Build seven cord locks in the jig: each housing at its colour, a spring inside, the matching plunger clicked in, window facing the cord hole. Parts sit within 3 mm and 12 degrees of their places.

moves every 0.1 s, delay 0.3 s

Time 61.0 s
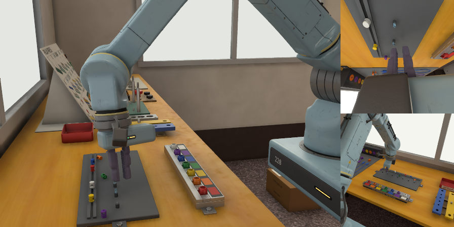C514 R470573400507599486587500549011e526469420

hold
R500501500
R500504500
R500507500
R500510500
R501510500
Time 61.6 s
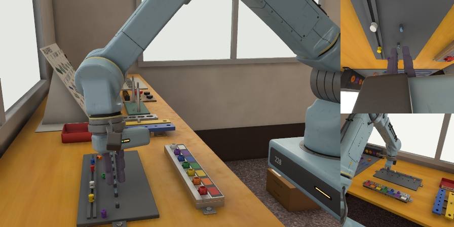C514 R469574400507599486587501549011e525470420

R500507500
hold
R500500500
R501499500500500500489
R500500500
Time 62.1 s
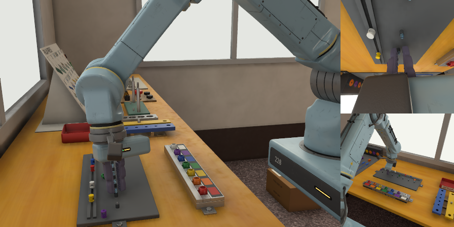C514 R469578400507599486587501549011e523472420

hold
hold
hold
hold
R500496500
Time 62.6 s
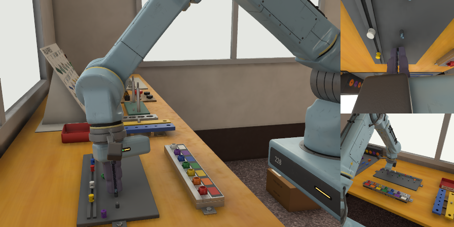C514 R469578400507599486587501549004e523472420

R502492500
R509489502500501500500
R519489504500502500500
R534489508500503500500
R544491510500503500500
R550492511500503500500
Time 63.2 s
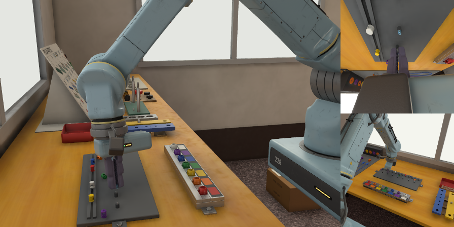C514 R471575400507599486587501549004e525470420

R551495511500503499500
R546498511500504499500
R541500510500504500500
R530503506500503500500
R519507504500502499508
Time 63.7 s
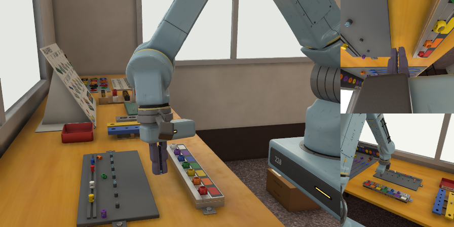C514 R494571405506599486590501544004e538456424

R510508502
R503508501
R500506500
R499503500
R500501500
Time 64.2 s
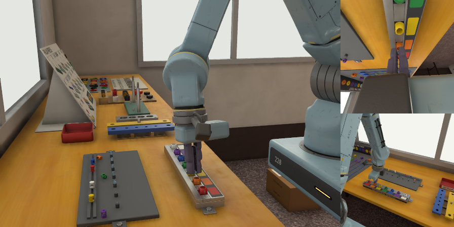C514 R508573409506599485592501539004e543451426

hold
hold
hold
R500500500500500500510
R500500500500500500505
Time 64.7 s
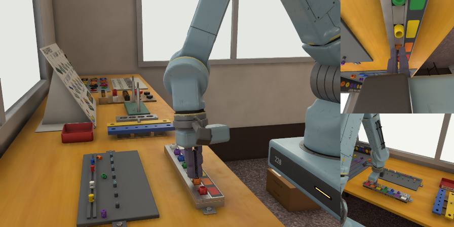C514 R509575409506599485592500539004e542452426

hold
hold
hold
R500498500
R498495500
R492493501
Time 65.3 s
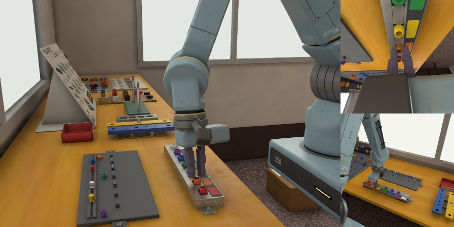C514 R509575409506599485592500539011e542452426

R484492501
R472493501
R463495501500499500500
R458497501
R458499501
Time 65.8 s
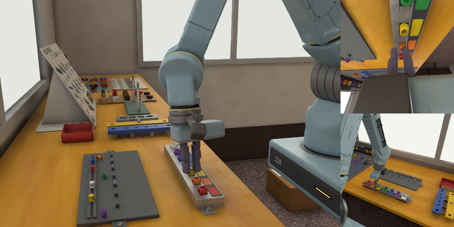C514 R504571409506599485592501539011e541453426

R458501501e479517502
R459502501500499501500
R462504502
R466505501500499500500
R475507501
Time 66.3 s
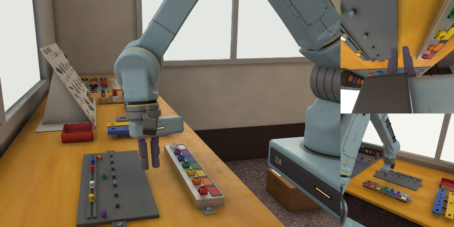C514 R483570410506599485592500540011e533459426

R484507501
R494505500
hold
hold
hold
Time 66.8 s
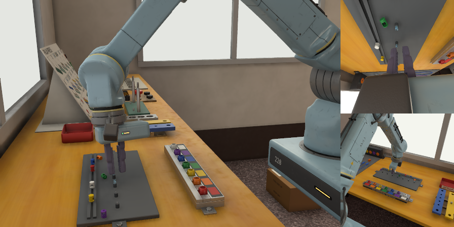C514 R468573411506599486591500541011e524469426

R500503500
R500507500
R500510500
R500510500
R500507500
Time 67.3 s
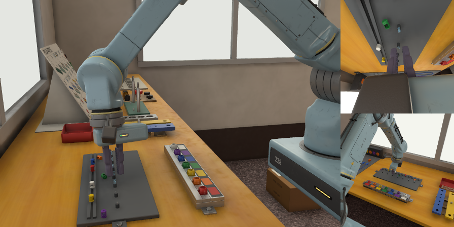C514 R467575410506599485591500541011e523470426

hold
hold
R500500500500500500489
hold
hold
hold
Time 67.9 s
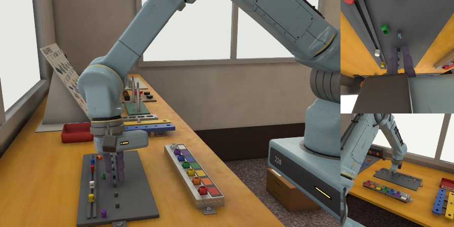C514 R467578410506599485591500541011e522471425

hold
hold
hold
hold
R500496500
